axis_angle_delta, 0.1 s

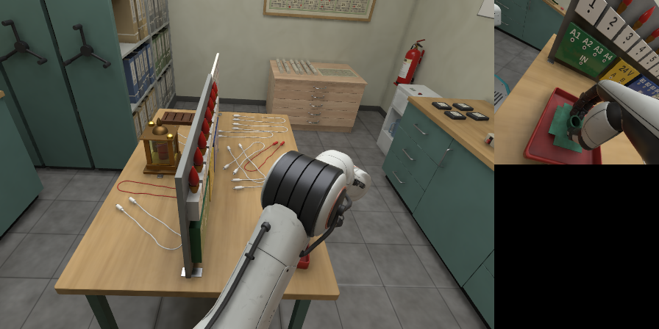R 592 -160 41, -1 4 -100, 22 97 4, 24, tips 21 44 176, 33 89 178, 9 90 177, -14 61 79, -31 59 72. Base. Camera -43 -59 753, 82 4 -57, 9 -99 6

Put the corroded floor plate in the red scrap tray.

position: 0.0 0.0 -0.2; gripper: 0.9; thumb: 0.2 2.1 -0.6; index: -0.2 -1.1 -0.3; middle: -0.1 -1.0 -0.4; ring: -0.1 0.0 0.0; little: 0.1 0.0 0.1
base: 0.0 0.0 0.0
